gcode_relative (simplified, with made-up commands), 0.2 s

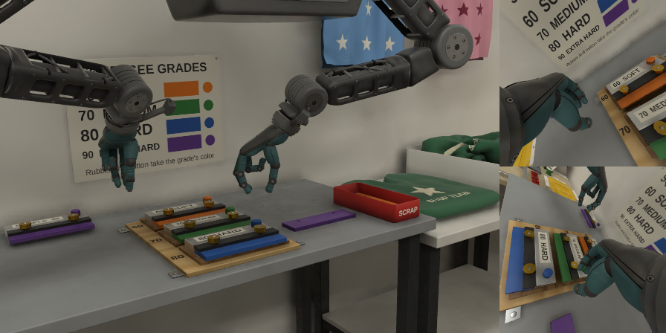R 135 -76 954, 0 1 -100, 69 72 0, 30, tips 15 24 125, 24 69 126, 6 69 125, -10 40 66. L 252 180 986, 0 1 -100, -100 8 0, 30, tips 15 -24 124, 23 -69 125, 6 -69 125, -10 -40 66. Base. Camera -773 578 1236, 80 -56 -21, -58 -82 -3

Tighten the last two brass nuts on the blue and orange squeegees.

T1 G91 G1 X38.1 Y-26.3 Z13.0 A-0.4 B-0.1 C-4.4 S29.4
